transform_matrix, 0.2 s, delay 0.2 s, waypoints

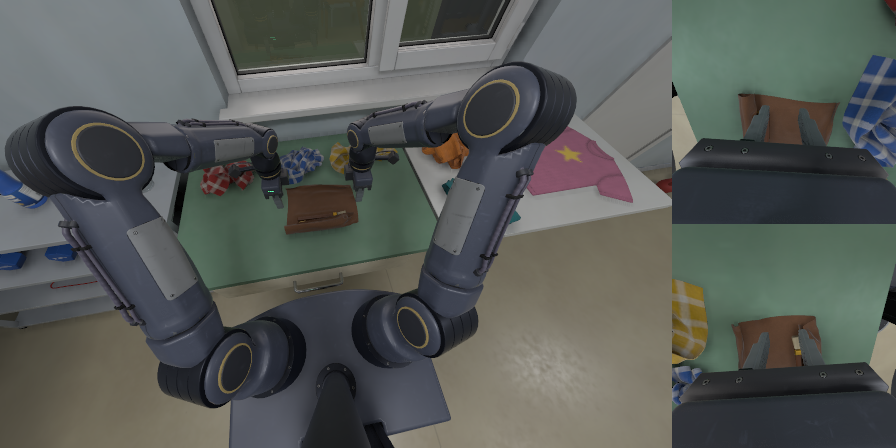R 469 -161 850, -2 1 -100, -100 5 2, 40. L 488 89 850, -2 0 -100, 100 -5 -2, 40. Base. Head -10 60. Camera 39 -12 1432, 49 -9 -87, -18 -98 0
right matrix: -0.048 -0.999 -0.019 0.469 -0.999 0.048 0.005 -0.161 -0.004 0.020 -1.000 0.850; gripper: 0.040
left matrix: 0.045 0.999 -0.018 0.488 0.999 -0.045 -0.003 0.089 -0.004 -0.018 -1.000 0.850; gripper: 0.040
base: 0.000 0.000 0.000
head: -0.178 1.051

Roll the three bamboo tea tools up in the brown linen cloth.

right matrix: -0.044 -0.999 -0.021 0.430 -0.999 0.044 0.005 -0.183 -0.004 0.021 -1.000 0.847
left matrix: 0.048 0.998 -0.027 0.446 0.999 -0.049 -0.002 0.116 -0.003 -0.027 -1.000 0.847
